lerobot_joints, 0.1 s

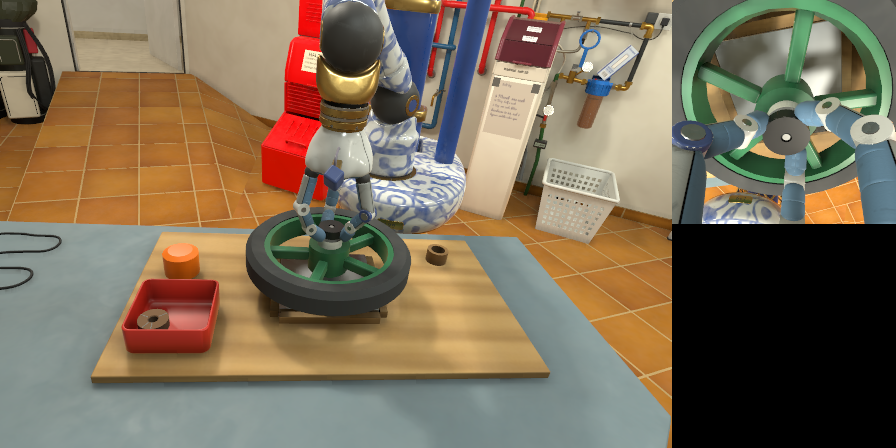R joints 36 36 47 86 -27 70 129, 558 -43 968, -1 0 -100, -42 -91 0, 28, tips 0 -21 146, 24 4 145, -11 18 144. Torso joints 483. Camera 1090 33 1277, -86 -12 -49, -18 98 9
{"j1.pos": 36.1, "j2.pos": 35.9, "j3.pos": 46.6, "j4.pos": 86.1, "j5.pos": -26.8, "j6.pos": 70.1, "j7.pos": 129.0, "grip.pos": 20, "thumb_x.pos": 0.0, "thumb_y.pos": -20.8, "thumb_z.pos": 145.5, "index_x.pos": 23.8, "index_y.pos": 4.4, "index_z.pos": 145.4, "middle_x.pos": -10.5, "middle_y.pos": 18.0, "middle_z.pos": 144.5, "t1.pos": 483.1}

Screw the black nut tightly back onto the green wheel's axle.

{"j1.pos": 35.9, "j2.pos": 36.0, "j3.pos": 46.4, "j4.pos": 85.8, "j5.pos": -26.8, "j6.pos": 70.4, "j7.pos": 129.5, "grip.pos": 9, "thumb_x.pos": 1.0, "thumb_y.pos": 10.3, "thumb_z.pos": 126.5, "index_x.pos": -20.2, "index_y.pos": -3.7, "index_z.pos": 116.4, "middle_x.pos": 12.5, "middle_y.pos": -19.9, "middle_z.pos": 115.4, "t1.pos": 483.2}
